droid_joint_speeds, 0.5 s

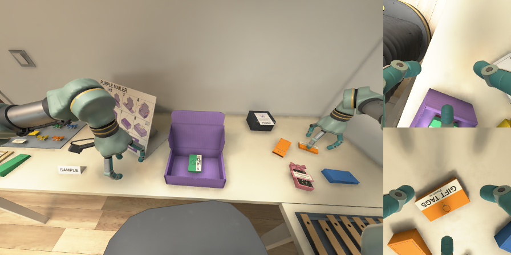R joints 97 66 -106 45 -113 103 -44, 464 -671 51, 0 1 -100, -98 17 0, 91, tips 0 -53 146, 46 27 147, -46 27 147. L joints 97 44 -81 126 -120 122 86, 388 178 140, 0 0 -100, 71 71 0, 73, tips 0 45 147, 38 -22 146, -39 -22 146. Torso joints 269. Base. Head -7 40. Camera 110 -12 514, 76 -9 -65, -12 -99 0

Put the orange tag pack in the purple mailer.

[-0.20, 0.00, 0.07, -0.03, 0.11, -0.18, 0.05, 0.59, 0.000, 0.038, 0.000, -0.030, -0.018, 0.000, 0.030, -0.019, 0.000, 0.00, 0.00, 0.00, 0.00, 0.00, 0.00, 0.00, 0.48, 0.000, 0.000, 0.000, 0.000, 0.000, 0.000, 0.000, 0.000, 0.000, 0.000, 0.000, 0.000, 0.000, 0.00, 0.00]
